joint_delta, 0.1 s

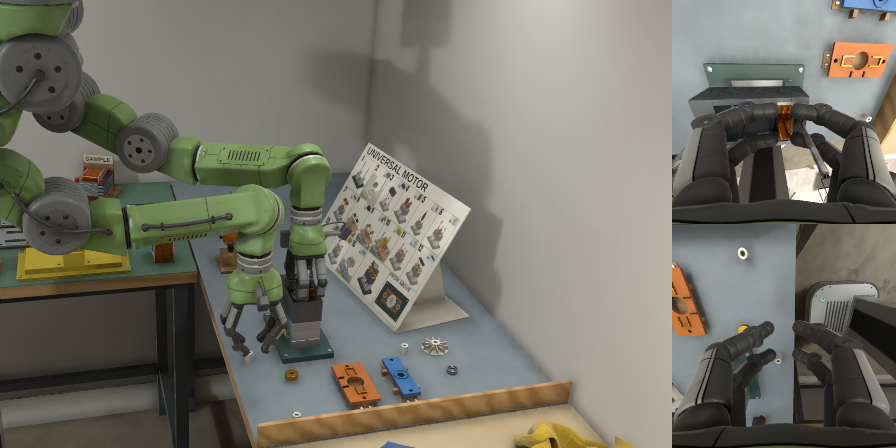R joints -1 -46 82 58 142 115 -37, 397 -196 910, 0 0 -100, -100 1 0, 20, tips 18 -18 146, 18 18 147, -18 18 146, -18 -18 146. L joints -27 11 45 38 152 110 -98, 527 -67 916, 0 -15 -99, 0 -99 15, 11, tips 18 14 130, 18 -13 130, -18 -14 130, -18 15 131. Torso joints 822. Base. Camera 123 -1384 1703, 30 86 -42, 95 -30 7

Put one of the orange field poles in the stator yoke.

R500502499498500500500501t500500500i500500499m500500499r500500501 L500502496498502497500501t500501500i500499501m500499500r500501500 B500500500
